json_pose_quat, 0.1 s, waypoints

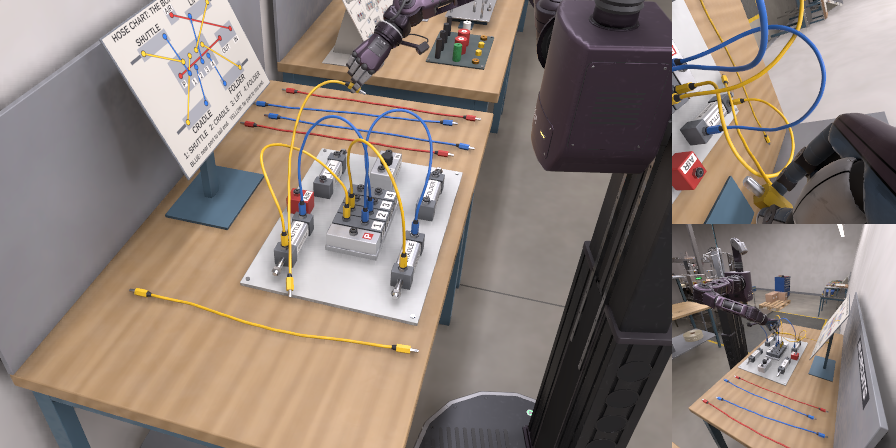R 429 -380 1139, 53 -6 -85, 28 95 11, 3, tips 13 27 104, 14 47 106, 5 38 52, -8 37 47, -19 35 43. Base. Camera 392 937 1839, 5 -77 -64, -100 -6 -1
{"arm": {"position": [0.429, -0.380, 1.139], "rotation": [0.276, 0.154, 0.949, 0.016], "gripper": 0.003, "thumb": [0.013, 0.027, 0.104], "index": [0.014, 0.047, 0.106], "middle": [0.005, 0.038, 0.052], "ring": [-0.008, 0.037, 0.047], "little": [-0.019, 0.035, 0.043]}, "base": [0.000, 0.000, 0.000]}

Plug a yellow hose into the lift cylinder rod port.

{"arm": {"position": [0.452, -0.439, 1.039], "rotation": [0.375, 0.149, 0.915, 0.011], "gripper": 0.001, "thumb": [0.019, 0.057, 0.090], "index": [0.021, 0.017, 0.088], "middle": [0.005, 0.038, 0.053], "ring": [-0.009, 0.036, 0.047]}}
